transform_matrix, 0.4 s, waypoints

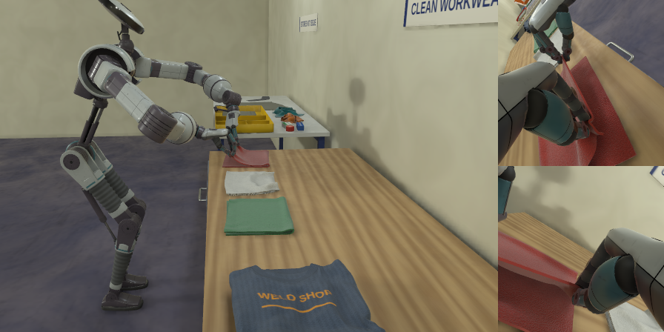R 616 -149 873, 52 -3 -86, 85 -8 52, 0, tips 21 46 154, 26 64 155, 6 60 154. L 641 64 867, 18 -4 -98, 10 100 -2, 0, tips 20 -49 154, 30 -69 155, 6 -66 155. Base. Camera 544 -2194 1417, 7 95 -29, 100 -8 0
right matrix: 0.088 0.852 0.516 0.616 0.996 -0.083 -0.033 -0.149 0.014 0.517 -0.856 0.873; gripper: 0.000; thumb: 0.021 0.046 0.154; index: 0.026 0.064 0.155; middle: 0.006 0.060 0.154
left matrix: -0.978 0.095 0.184 0.641 0.090 0.995 -0.035 0.064 -0.187 -0.018 -0.982 0.867; gripper: 0.000; thumb: 0.020 -0.049 0.154; index: 0.030 -0.069 0.155; middle: 0.006 -0.066 0.155
base: 0.000 0.000 0.000

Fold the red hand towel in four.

right matrix: 0.087 0.840 0.536 0.602 0.996 -0.079 -0.038 -0.147 0.010 0.537 -0.843 0.856; thumb: 0.024 0.076 0.143; index: 0.029 0.043 0.147; middle: 0.007 0.052 0.150
left matrix: -0.977 0.096 0.192 0.629 0.091 0.995 -0.034 0.066 -0.195 -0.016 -0.981 0.852; thumb: 0.025 -0.078 0.142; index: 0.029 -0.052 0.147; middle: 0.007 -0.055 0.150
